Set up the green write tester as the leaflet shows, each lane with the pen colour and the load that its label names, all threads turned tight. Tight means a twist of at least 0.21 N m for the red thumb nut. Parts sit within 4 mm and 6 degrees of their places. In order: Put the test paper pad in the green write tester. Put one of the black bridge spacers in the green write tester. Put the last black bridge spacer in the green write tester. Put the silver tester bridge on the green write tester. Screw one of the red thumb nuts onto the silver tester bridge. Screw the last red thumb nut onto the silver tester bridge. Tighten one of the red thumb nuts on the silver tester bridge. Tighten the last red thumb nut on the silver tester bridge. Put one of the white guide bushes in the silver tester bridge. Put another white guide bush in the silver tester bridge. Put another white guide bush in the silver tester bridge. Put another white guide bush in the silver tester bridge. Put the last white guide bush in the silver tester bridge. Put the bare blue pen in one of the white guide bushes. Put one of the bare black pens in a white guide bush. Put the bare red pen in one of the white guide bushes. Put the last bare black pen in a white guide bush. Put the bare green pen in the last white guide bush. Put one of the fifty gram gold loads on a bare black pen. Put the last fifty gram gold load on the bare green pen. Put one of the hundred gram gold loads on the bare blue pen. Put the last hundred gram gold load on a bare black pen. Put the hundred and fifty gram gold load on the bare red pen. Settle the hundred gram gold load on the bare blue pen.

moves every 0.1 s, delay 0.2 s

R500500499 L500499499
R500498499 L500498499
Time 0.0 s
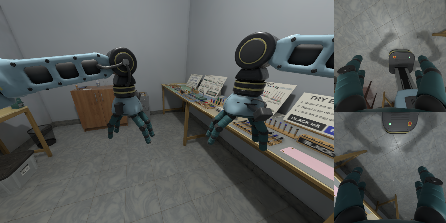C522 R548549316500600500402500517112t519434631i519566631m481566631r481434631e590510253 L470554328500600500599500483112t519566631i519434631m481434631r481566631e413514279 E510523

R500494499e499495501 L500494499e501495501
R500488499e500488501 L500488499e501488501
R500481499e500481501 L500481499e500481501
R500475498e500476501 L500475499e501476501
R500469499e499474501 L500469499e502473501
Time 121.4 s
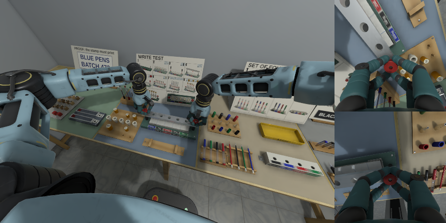C550 R536616331500600500591500459000t520494629i519507631m481509631r481491631e582526279 L469616348500600500425500434004t519511630i519491631m481496630r481505629e407548305 E515550

L501498498
Rt499504498i500490495m500489495r500511495 Lt499497499i500507498m500503499r500495498
Rt499497500i500498498m500497498r500503498 Lt500501500i500501500m500501500r500501500
R501499499501498500500t499490501i500507500m500505500r500494500 L501498498500499500500t500502500i500498500m500498500r500502500
R501499499501496500500t499489501i500511500m500508500r500492500 L501498498500497500500t500504500i500496500m500496500r500504500
R501499499500490500500t499489502i500511501m500509501r500491501 L501498498500490500500t500507500i500493499m500488500r500509500
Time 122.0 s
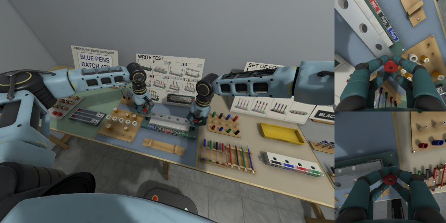C550 R536616331500600500591500458000t519493629i519508630m481510631r481490631e581526279 L469615348500600500424500435006t519512630i519489632m481495631r481507630e407548305 E515550

R501499498500480500500t500495501i500508501m500508501r500492501 L501499498500479500500t499508501i500492499m500485500r500512501
R501499498500464500500i500503500m500503500r500497500 L501499498500463500500m500485500r500512501
R501500498500447500500m500500499e506509501 L501500499500446500500t499500501i500498500m500494500r500507501e502498501
R500500499500434500500i500499500m500499500r500501500 L500499499500433500500m500500501r500501500
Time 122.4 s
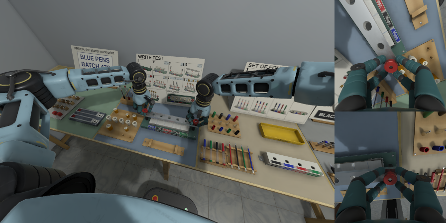C550 R536615331500600500596500471021t518482631i519519631m481519631r481481631e582526279 L469615348501600500434500425021t519520631i519483631m481484630r481516630e407548305 E515550

R500500499500428500500m500499500r500501500 L500499499500427500500r500499500
R500499499500426500500e508513501 L500499499500424500500
R501499498500425500500 L501499499500423500500m500501500
R501499498500424500500e506511501 L501499499500423500500
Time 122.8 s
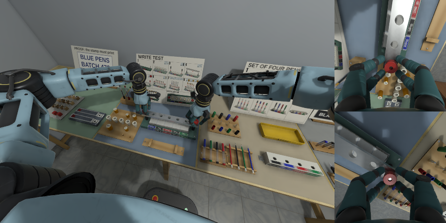C550 R536615331500600500591500542021t519482631i519518631m481518631r481481631e584529279 L469615348501600500502500400021t518519631i519482631m481481631r481519631e407548305 E515550

R501500499500424500500 L501499498500423500500
R500500499500424500500e504510501 L500499498500423500500e502497501
R501500499500425500500 L500500498500423500500
R501499499500425500500 L500499499500423500500
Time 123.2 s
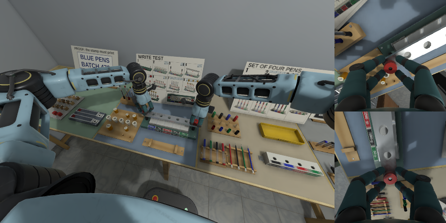C550 R536615331500600500526500596020t519482631i519518631m481518631r481482631e587533279 L469615348500600500578500438020t518518631i519482631m481482631r481518631e406548305 E515550

R501499499500425500500e503509501 L501499499500423500500
R500500499500424500500 L501499499499423500500
R500500499500424500500 L501499499499423500500
R500500499500424500500e502508501 L500499499500423500500e503498501
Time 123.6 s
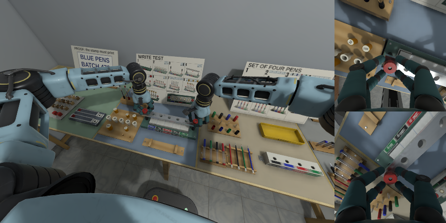C550 R536615331500600500444500583020t519482631i519518631m481518631r481482631e589537280 L469615348500600500598500521020t518518631i519482631m481482631r481518631e406548305 E515550

R501500498500425500500 L500499499500423500500
R501499499501425500500 L500499499500423500500
R500499498500424500500e501507501 L501500498499422500500
R500499499500424500500 L501500498499422500500
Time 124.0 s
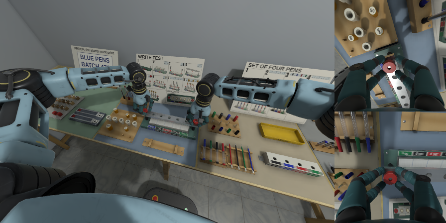C550 R536615331500600500401500511020t519482631i519518631m481518631r481482631e590539280 L469615348501600500546500589020t518518631i519482631m481482631r481518631e407547305 E515550

R500500499500424499500e499504501 L501499499499423500500
R500500499501425500500 L500499499500423501500e502497501
R500499499501425500500 L500499499500423501500
R501499498500424500500 L500499499500423500500
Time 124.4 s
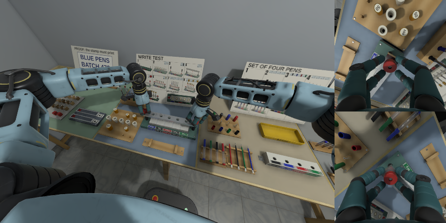C550 R536616331500600500427500431020t519482631i519518631m481518631r481482631e590541280 L469615348501600500460501592020t518518631i519482631m481482631r481518631e406548305 E515550

R501500498500424499500e501506500 L501499499500423500500
R501500499500428500500 L501499499500427500500
R500500499501435500500 L501499499500434500500e502497501
R501499499501451500500 L500499499500450500500
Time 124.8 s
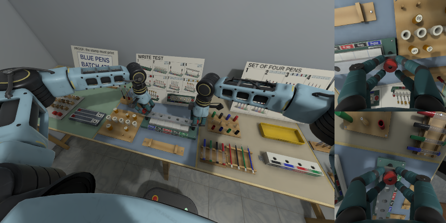C550 R536615331500600500505500400020t519482631i519518631m481518631r481482631e591543280 L469615348500600500404500528020t518518631i519482631m481482631r481518631e407547305 E515550

R501499499501471500500 L500499499500470500500
R501499499500487500500
hold
hold
